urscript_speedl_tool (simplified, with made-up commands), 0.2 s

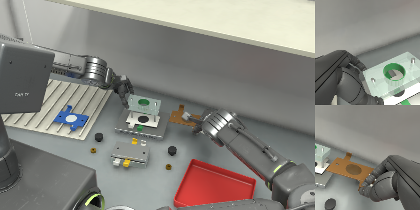R 139 636 698, -33 89 30, 42 -14 90, 0, tips 13 34 104, 14 45 105, 6 38 53, -8 34 48, -18 34 43. L -68 670 873, 37 93 -8, -21 0 -98, 36, tips 13 -5 105, 12 -71 105, 5 -38 52, -9 -36 47, -18 -35 42. Base. Camera 1575, 2 62 78, 100 -4 0

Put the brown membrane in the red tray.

right: speedl(in_tool([-0.152, -0.172, -0.045, -0.05, 0.01, 0.13]), a=5)
right: rq_move(255)
right: set_thumb([0.000, 0.000, 0.000])
right: set_index([0.000, 0.000, 0.000])
right: set_middle([0.000, 0.000, 0.000])
right: set_ring([0.000, 0.000, 0.000])
right: set_little([0.000, 0.000, 0.000])
left: speedl(in_tool([-0.015, -0.003, 0.047, 0.00, 0.00, 0.00]), a=5)
left: rq_move(187)
left: set_thumb([0.000, 0.000, 0.000])
left: set_index([0.000, 0.000, 0.000])
left: set_middle([0.000, 0.000, 0.000])
left: set_ring([0.000, 0.000, 0.000])
left: set_little([0.000, 0.000, 0.000])
set_base([0.000, 0.000, 0.00])
